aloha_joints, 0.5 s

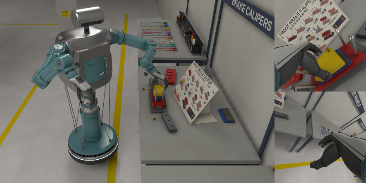R joints 82 52 -35 81 66 -93 5, 584 -393 342, 0 0 -100, 98 18 0, 70, tips 15 4 125, 24 89 126, 6 89 125. L joints 75 47 -79 109 38 -97 101, 531 276 113, 1 -1 -100, -73 -69 0, 79, tips 15 2 124, 24 -92 125, 6 -92 125. Torso joints 298. Base. Camera 1532 -984 1074, -59 61 -53, 71 70 1
[1.313, 0.829, -1.372, 1.894, 0.657, -1.689, 1.768, 0.82, 0.015, 0.002, 0.124, 0.024, -0.092, 0.125, 0.006, -0.092, 0.125, 1.435, 0.903, -0.607, 1.417, 1.147, -1.624, 0.095, 0.73, 0.015, 0.004, 0.125, 0.024, 0.089, 0.126, 0.006, 0.089, 0.125, 0.298, 0.000, 0.000, 0.000]

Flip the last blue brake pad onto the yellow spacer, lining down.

[1.482, 1.048, -1.268, 1.891, 0.914, -1.436, 1.155, 0.90, 0.015, 0.004, 0.124, 0.024, -0.096, 0.125, 0.006, -0.096, 0.125, 1.430, 0.904, -0.608, 1.418, 1.146, -1.620, 0.095, 0.70, 0.015, 0.002, 0.124, 0.024, 0.087, 0.126, 0.006, 0.087, 0.125, 0.300, 0.000, 0.000, 0.000]
